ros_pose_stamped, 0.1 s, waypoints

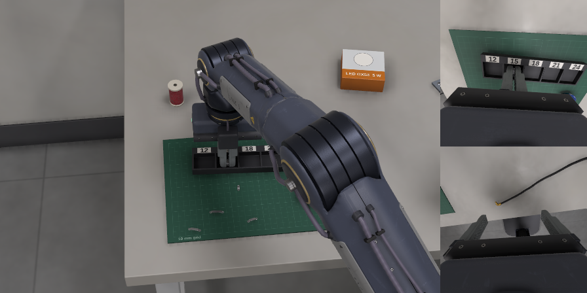R 441 61 133, 0 0 -100, 0 -100 0, 110. L 551 477 18, 0 0 -100, 1 -100 0, 4. Camera -237 492 987, 64 0 -77, -3 -100 -2
right_pose: {position: {x: 0.4413, y: 0.0606, z: 0.1331}, orientation: {x: 1.000, y: 0.000, z: -0.001, w: 0.001}}
right_gripper: {position: 0.1100}
left_pose: {position: {x: 0.5512, y: 0.4767, z: 0.0176}, orientation: {x: -1.000, y: -0.004, z: -0.002, w: 0.002}}
left_gripper: {position: 0.0037}

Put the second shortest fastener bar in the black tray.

right_pose: {position: {x: 0.4414, y: 0.0608, z: 0.1328}, orientation: {x: 1.000, y: 0.000, z: -0.001, w: 0.000}}
left_pose: {position: {x: 0.5512, y: 0.4769, z: 0.0185}, orientation: {x: -1.000, y: -0.004, z: -0.003, w: 0.002}}
left_gripper: {position: 0.0087}
